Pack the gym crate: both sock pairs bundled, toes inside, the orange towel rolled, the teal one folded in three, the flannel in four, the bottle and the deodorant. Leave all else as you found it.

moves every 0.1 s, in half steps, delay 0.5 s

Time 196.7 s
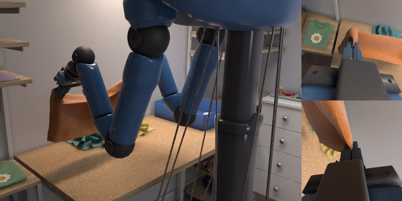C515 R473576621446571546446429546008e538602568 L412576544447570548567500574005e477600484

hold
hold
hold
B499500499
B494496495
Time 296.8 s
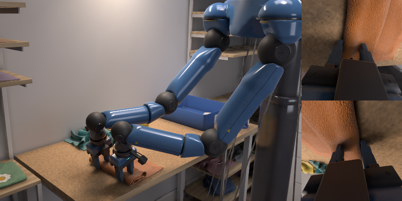C515 R451652551502593537432528432038e518589569 L478652525502593537568472568039e556605500

R505502505502500498490 L505502505502500498492
R503502505502500498490 L505502505503500496500
R503502507502500498500 L503502505
R503502507 L501504504502500498493
L501504504502500500493
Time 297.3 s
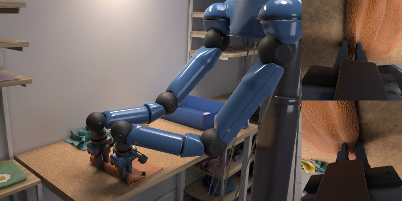C515 R452652551503592538432530433021e518590569 L478651526503592538567470567020e555605500

L502504502500500500503
R502504502500500498500
hold
hold
R500500500500500500500 L500500500
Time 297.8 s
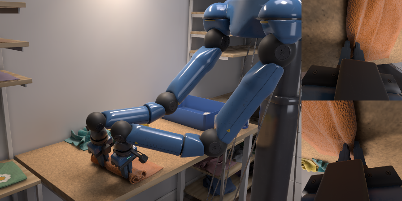C515 R453651552504592539433532433014e519590569 L479651527505592540567467567012e555605500

hold
hold
hold
hold
R500502502500500500493 L500504502500500500492
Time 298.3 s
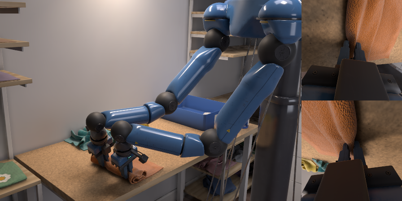C515 R453651552505592539433532433014e518589569 L479651527505592540567468567016e556605500

R500504502500500500493 L500506502500500500492
R500504502500500500493 L500504502500500500492
R502504502500500500495
R500504502500500500495 L500504500500500500494
R500504502500500500495 L500504500500500500494
L500504500500500500495
L500504500498500500495
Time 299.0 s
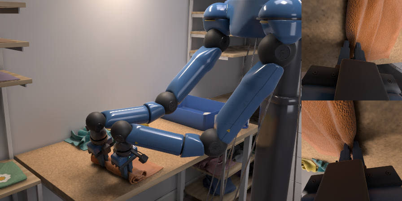C515 R452651552505592539433532433010e518589569 L479651527505592540567468567012e555605500

L498504500498500500495
hold
hold
hold
R503494505495500503500 L502496502495498505500
R505484507491500509500 L503486505490498511500
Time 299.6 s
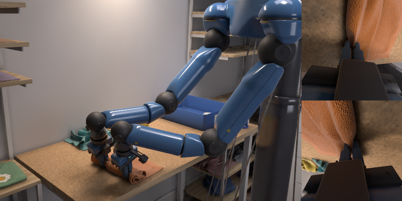C515 R452651552505592539433532433010e518589569 L479651527505592540567467566010e555605500

R508472511485502516500 L507472507483500516500
R512462514481502521500 L511462510479500521500
R516456517479500521500 L512456512476498523500
R516454517479500521500 L514454514476498523500
R516454517478500523500 L516454517478500523500
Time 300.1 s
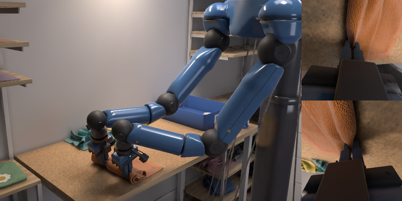C515 R453650552503593537433529432009e519591570 L479650527503593538568471568010e556606500

R515454519478500523500 L515454519479500521500
R513452518478500523500 L513452518479500521500
R511452518479500521500 L512450516478500523500
R508450515479500521500 L504450511479500521500
R504448513479500521500 L497448506479500521500
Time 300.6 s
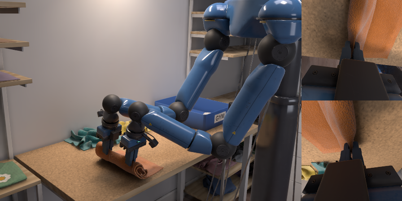C515 R456639556485597519429503430009e532603579 L482639530484597518570498571009e565609504

R498444510481500519500 L490446502479500519500
R492442511481500519500 L485442504481500519500
R490442513481500517500 L483442507481500517500
R488446514483500518500 L481444507483500518500
R484452514485504516500 L478452509485504518500
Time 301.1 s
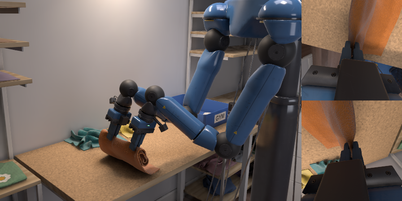C515 R459626560465594499432474432009e543610588 L485626534464593499568526569009e570611509

R482458513488508514500 L476458511488508514500
R478464513490514513500 L471464508490512511500
R472468512493518509500 L463466504493516509500
R466470511493518509500 L455470501493518509500
R462472510495520509500 L447472500493520509500
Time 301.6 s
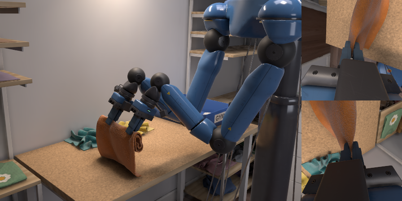C515 R457611564450585484438452438009e545611592 L480611536449585484562549562009e567609514

R458476510495520507500 L441476499495520509500
R456478509495520507500 L440478497495518509500
R463486506495516507500 L450486496495516507500
R473490504495512505500 L464490497497512504500
R487496504 L480494499
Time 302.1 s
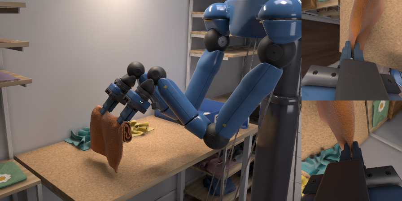C515 R449601567440578486435441452009e542610592 L470601537439578485564559549009e562606517

R496496501500502502500 L494498499498502502500
R500498500 L502500500
hold
hold
hold
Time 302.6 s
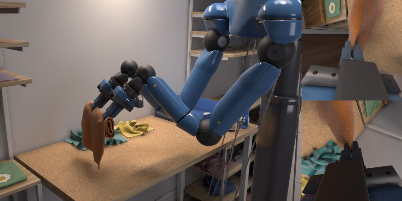C515 R440597569434575491432436463009e536607591 L457597536434575492567564538009e555602517

hold
hold
hold
hold
hold
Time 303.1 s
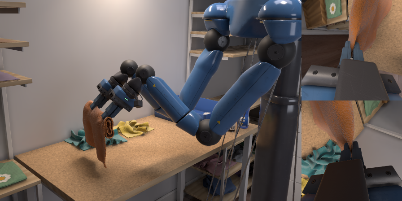C515 R440597569434574492433436463009e535607590 L457597537434574491567564537009e554602517

hold
hold
hold
hold
hold
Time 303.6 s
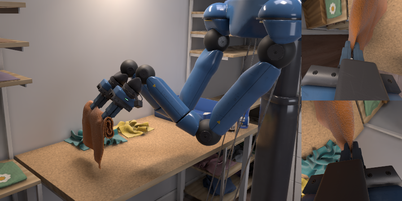C515 R440597569434574492433436463009e535607590 L457597537434574491567564537009e554602517

hold
hold
hold
hold
hold
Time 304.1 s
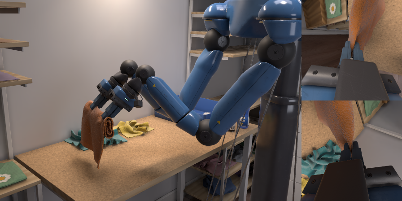C515 R440597569434574492433436463009e535607590 L457597537434574491567564537009e554602517

hold
hold
hold
hold
hold
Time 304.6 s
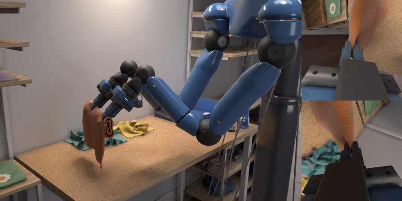C515 R440597569434574492433436463009e535607590 L457597537434574491567564537009e554602517

hold
hold
hold
hold
hold
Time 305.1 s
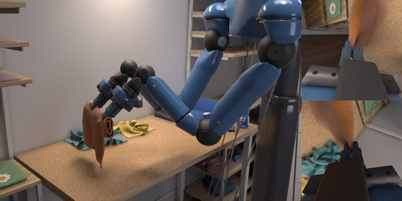C515 R440597569434574492433436463009e535607590 L457597537434574491567564537009e554602517

R500496500 L500494500
R500482500e500484500 L500482500e500484500
R502466500e500466500 L500466500e502468498
R502456500e500458500 L502456500e502458498
R502460500e502460500 L502460500e502460498
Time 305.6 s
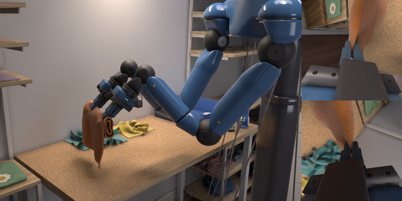C515 R440597569434574492433436463009e535607590 L457597537434574491567564537009e554602517

R500470500e502468502 L502470500e502470498
hold
hold
hold
hold
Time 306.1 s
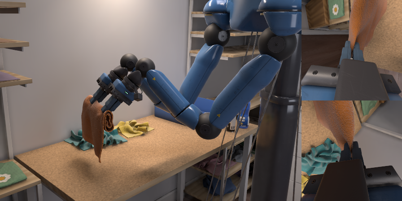C515 R440590569434574492433436463009e535601590 L457590537433574491567564537009e554596517

hold
hold
hold
hold
B500500498
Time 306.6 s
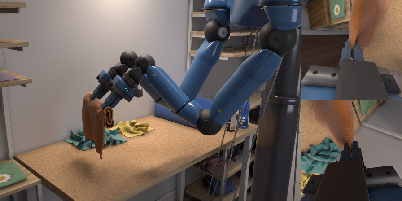C515 R439588569434575492432436463009e535597590 L457588537434574491567564537009e554592517

B500499492
B500498484
B500497476
B500497468
B500496460
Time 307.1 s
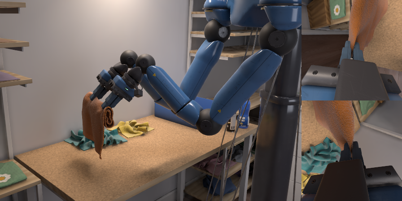C515 R440587569434575492433436463009e535597590 L457587537434574491567564537009e554592517

B500495453
R502498502 B500494448
B499494442
B499493436
L502498500 B499493430
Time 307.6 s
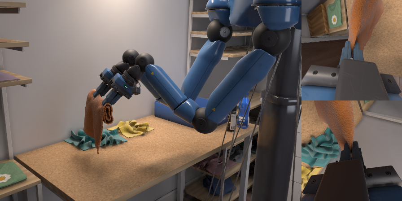C515 R441587584433574497430436469009e538597596 L456587551433574497570564531009e552592522

B500492427
B500492424
B500491421
B499491419
B499491419
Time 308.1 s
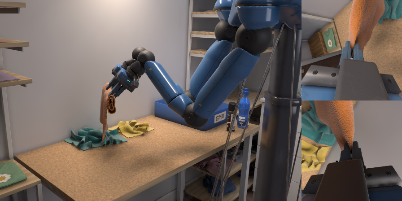C515 R451587623434574512425436485009e548597613 L458587587434574512575564515009e546592537

B499492418
B499492418
B499492420
B500492423
B500492426
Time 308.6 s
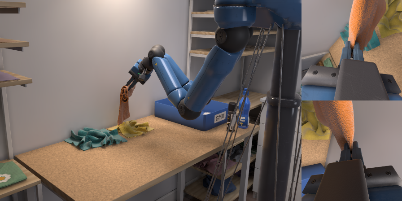C515 R478587671441574531424436508009e567597632 L474588635440574531576564492009e543592560

B500492429
B499493433
L501498499500502500500 B499493438
B500494444
B500495451
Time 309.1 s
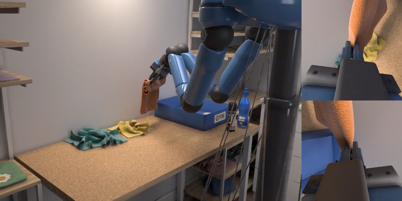C515 R519587709453574547430436531009e592597645 L504587675452574547570565470009e547592584

B500496458
B500496465
B500497472
B500498480
B500499488
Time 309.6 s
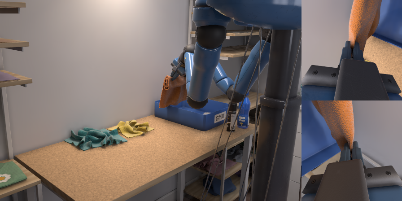C515 R558587729465574557439436547009e615597650 L536587700465574558561565454009e556592601

hold
hold
hold
hold
hold
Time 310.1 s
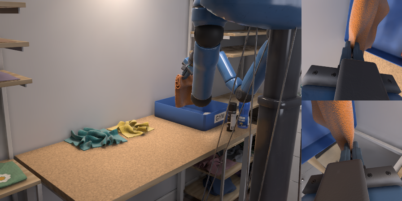C515 R577587735472574561445436553009e626597650 L552587709472574561555565447009e562592609

hold
hold
hold
hold
hold
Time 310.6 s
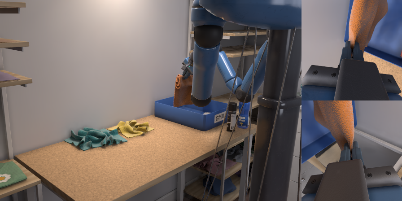C515 R578587735472574561445436553009e627597650 L552587709472574561555564447009e562592610

hold
hold
hold
hold
hold
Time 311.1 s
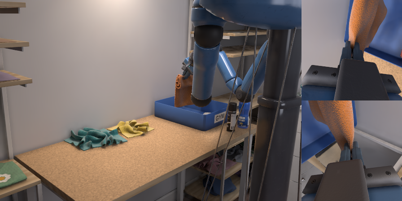C515 R578587735472574561445436553009e627597650 L552587709472574561555564447009e562592610

hold
hold
hold
hold
hold
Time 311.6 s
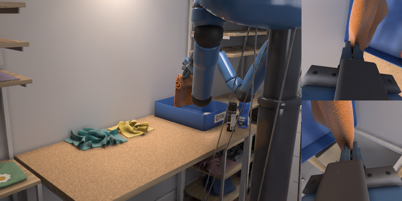C515 R578587735472574561445436553009e627597650 L552587709472574561555564447009e562592610

hold
hold
hold
hold
hold
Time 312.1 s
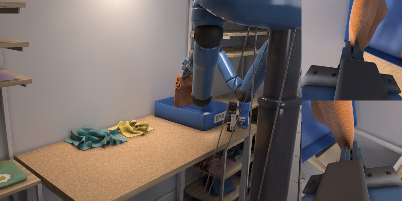C515 R578587735472574561445436553009e627597650 L552587709472574561555564447009e562592610

hold
R498506504 L498506504
R497516510498502499500 L497516510498502499500
R497528516 L494526517
R494534522498502499500 L492534521496502498500
R493538519 L493538519
R492538516496502498500 L494538517496502498500
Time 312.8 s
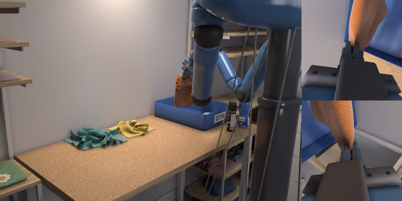C515 R578587735472574561445436553009e627597650 L552587709472574561555565447009e562592610

R492538512 L492540512
R491540509497500496500 L491540509497500496500
R492542507497500496500 L492542507497500496500
R491542509 L492540507
R491540509496500498500 L491540509496502498500
